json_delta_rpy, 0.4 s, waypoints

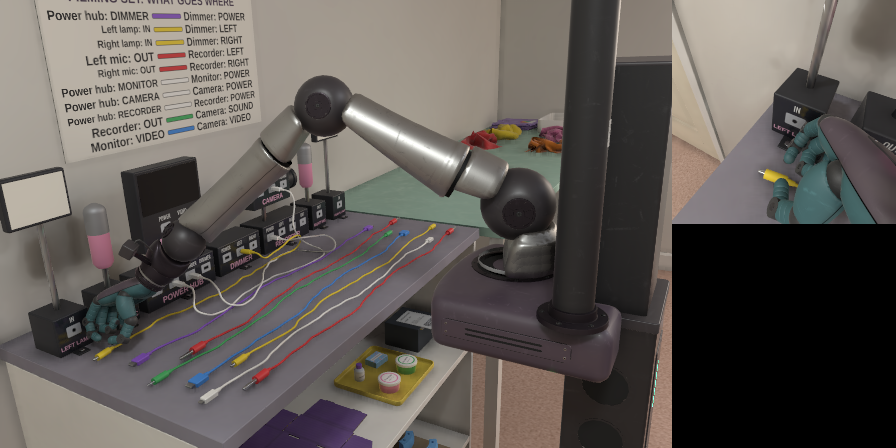R 687 356 19, -8 49 -87, 99 15 0, 9, tips 17 30 107, 18 64 108, 6 44 75, -10 40 66, -21 39 59. Base. Camera -188 905 519, 53 -80 -30, -84 -54 -5

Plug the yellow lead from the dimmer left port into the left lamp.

{"arm": {"position": {"x": 1.9, "y": 1.4, "z": -16.6}, "rotation": {"roll": -0.1, "pitch": 0.1, "yaw": -0.5}, "thumb": {"thumb_x": -0.1, "thumb_y": -0.9, "thumb_z": 0.1}, "index": {"index_x": -0.4, "index_y": -0.5, "index_z": -0.1}, "middle": {"middle_x": 0.0, "middle_y": 0.0, "middle_z": 0.1}, "ring": {"ring_x": 0.0, "ring_y": -0.1, "ring_z": 0.0}, "little": {"little_x": 0.3, "little_y": 0.0, "little_z": 0.0}}}
